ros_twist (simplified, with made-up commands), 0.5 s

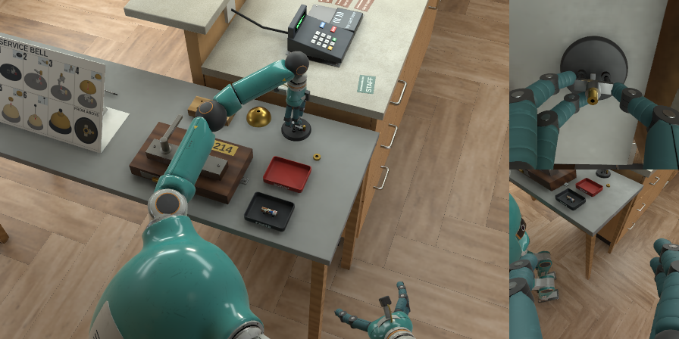R 344 -323 271, 28 78 -56, 96 -26 11, 126, tips 0 -75 146, 12 74 147, -12 74 147. L 643 388 56, -1 -2 -100, 85 52 -2, 28, tips 0 28 145, 12 -28 147, -12 -6 147. Base. Camera -147 -720 1520, 30 54 -79, 84 -54 -5

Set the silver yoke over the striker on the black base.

right_twist: {linear: {x: 0.000, y: 0.000, z: 0.000}, angular: {x: 0.00, y: 0.00, z: 0.00}}
right_gripper: {position: 0.126}
right_thumb: {thumb_x: 0.000, thumb_y: 0.000, thumb_z: 0.000}
right_index: {index_x: 0.000, index_y: 0.000, index_z: 0.000}
right_middle: {middle_x: 0.000, middle_y: 0.000, middle_z: 0.000}
left_twist: {linear: {x: 0.000, y: 0.000, z: -0.012}, angular: {x: -0.01, y: 0.01, z: 0.00}}
left_gripper: {position: 0.013}
left_thumb: {thumb_x: 0.000, thumb_y: 0.000, thumb_z: 0.000}
left_index: {index_x: 0.000, index_y: 0.000, index_z: 0.000}
left_middle: {middle_x: 0.000, middle_y: 0.000, middle_z: 0.000}
cmd_vel: {linear: {x: 0.000, y: 0.000}, angular: {z: 0.000}}
